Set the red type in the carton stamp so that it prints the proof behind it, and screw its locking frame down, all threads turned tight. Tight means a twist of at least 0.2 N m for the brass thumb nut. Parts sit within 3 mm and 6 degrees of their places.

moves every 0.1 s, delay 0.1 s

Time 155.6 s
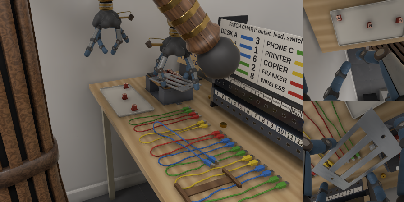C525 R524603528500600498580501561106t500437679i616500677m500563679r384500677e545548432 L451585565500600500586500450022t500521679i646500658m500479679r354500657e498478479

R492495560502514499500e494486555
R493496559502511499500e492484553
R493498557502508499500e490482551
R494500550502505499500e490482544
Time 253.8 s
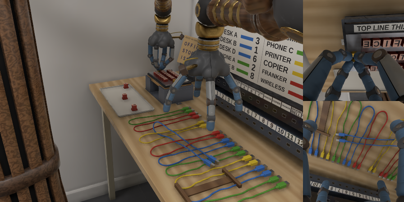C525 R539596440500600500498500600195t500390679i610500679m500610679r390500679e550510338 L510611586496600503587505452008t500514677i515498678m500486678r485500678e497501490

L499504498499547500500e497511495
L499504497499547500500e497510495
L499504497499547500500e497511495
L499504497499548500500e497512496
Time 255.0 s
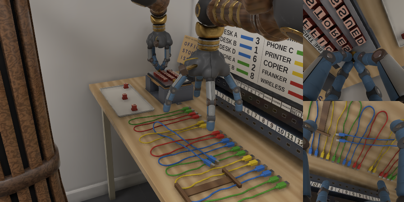C525 R539596440500600500498500600195t500390679i610500679m500610679r390500679e550510338 L510611586504600503415505448008t500514677i515497678m499486678r485500678e493515485

L498504498499550500500e493520504
L498505499499551500500e493520505
L498505499499551500500e492520505
L498505499499551500500e491521506
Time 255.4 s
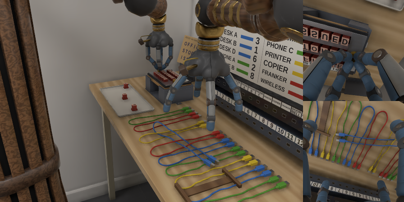C525 R539596440500600500498500600195t500390679i610500679m500610679r390500679e550510338 L510611586505600499402505520008t500514677i515498678m499486678r485500678e490522485

L498505499499552500500e490522506
L498505499500553500500e489522505
L498505499500554500500e489522505
L498505499499550500500e489521506
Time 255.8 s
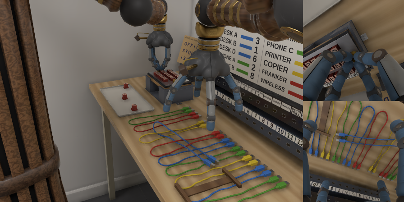C525 R539596440500600500498500600195t500390679i610500679m500610679r390500679e550510338 L510611586502600497444504583008t500514677i515498678m500487678r485501678e486530487

L498505499499531500500
L498505499499512500500
hold
hold
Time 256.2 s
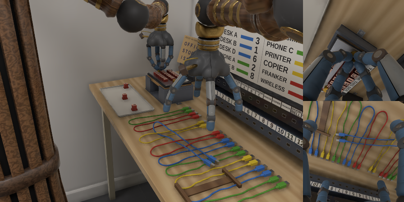C525 R539596440500600500498500600195t500390679i610500679m500610679r390500679e550510338 L510611586501600496478504597008t500514677i515498678m500487678r485501678e484536489

L498503499r505499498
L498501499500497500500t500501500i497502498m500501499r503499498
L498499500500479500500t500503501i501501500m500497501r499499500
L498496500500460500500t500504501i503501500m500495501r497499500e510482498
L498496499500451500500t500504502i504500501r496500501e512477497
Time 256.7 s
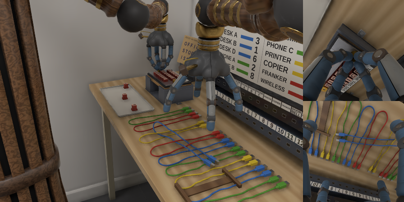C525 R539596440500600500498500600195t500390679i610500679m500610679r390500679e550510338 L510611586501600496465504594009t500515677i515500678m500486677r485500678e484535488

L498497498500450500500t500502501m500497501e511478496
L498499499500450500500
L499499500500450500500e508482498
L499499500500451500500
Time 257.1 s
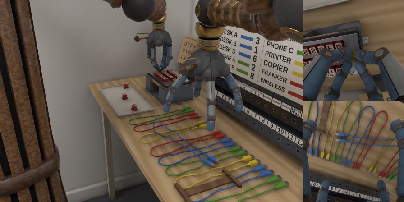C525 R539596440500600500498500600195t500390679i610500679m500610679r390500679e550510338 L510610586504600498411505544017t500519679i518500679m500482679r481500679e489526486

L499499500500452500500e507482498
L499500500500452500500
L499499500500452500500e506483499
L498499500500453501500
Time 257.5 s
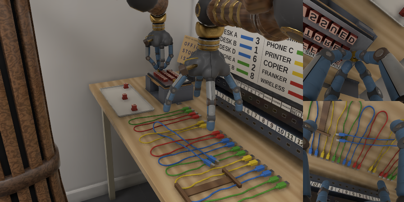C525 R539596440500600500498500600195t500390679i610500679m500610679r390500679e550510338 L510610586504600501407505464017t500519679i519500679m500482679r481500679e492516484

L498499499500453501500e505485501
L499500499500453500500
L499499500500454500500e504488502
L499499500500454500500
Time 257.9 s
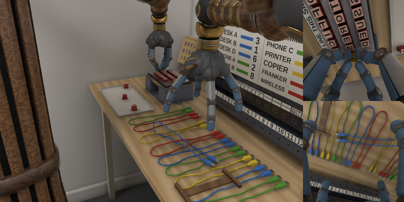C525 R539596440500600500498500600195t500390679i610500679m500610679r390500679e550510338 L510610586502600503446504416017t500519679i519500679m500482679r481500679e494511484

L499499500500453500500e504487504
L499500500500454500500
L500499500500455500500
L499500500500455500500e503491506
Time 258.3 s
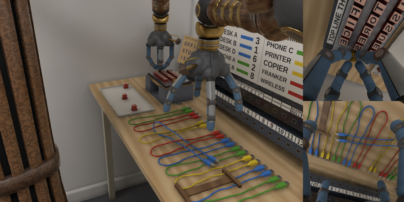C525 R539596440500600500498500600195t500390679i610500679m500610679r390500679e550510338 L510610586499600504522504402017t500518679i519500679m500482679r481500679e496505486

L498500500500454500500
L499499500500453500500e502492506
L499499500500453500500
L499499500500454500500e502493508
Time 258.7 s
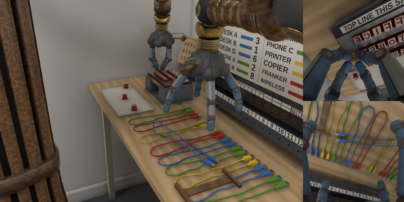C525 R539596440500600500498500600195t500390679i610500679m500610679r390500679e550510338 L510610586497600503574504433017t500518679i519500679m500482679r481500679e497502488

L499499500500454500500
L499499501500453500500e502493510
L498500501500453500500
L498499500500453500500e501495507
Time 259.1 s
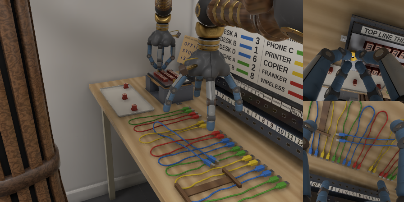C525 R539596440500600500498500600195t500390679i610500679m500610679r390500679e550510338 L510610586495600500600505497017t500519679i519500679m500482679r481500679e498499491

L498499500500452500500
L499500500500451500500e501495508
L499503500500451500500
L499503500500463500500e501496508
